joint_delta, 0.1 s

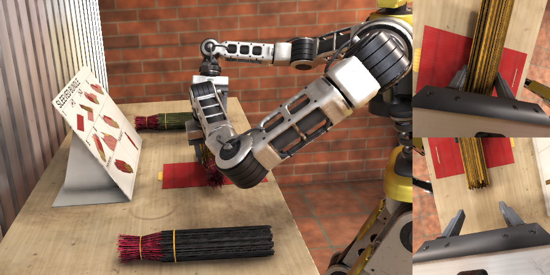R joints 68 23 -54 50 -96 94 -99, 565 -153 96, -13 43 -90, 87 48 11, 78. L joints 48 24 -54 93 -120 84 -7, 468 37 47, 9 -36 -93, -87 -48 10, 57. Torso joints 406. Base. Camera -47 1108 544, 42 -84 -35, -90 -43 -5

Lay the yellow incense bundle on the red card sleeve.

R500500500501500500501500 L495506495511485493504473 B500500500
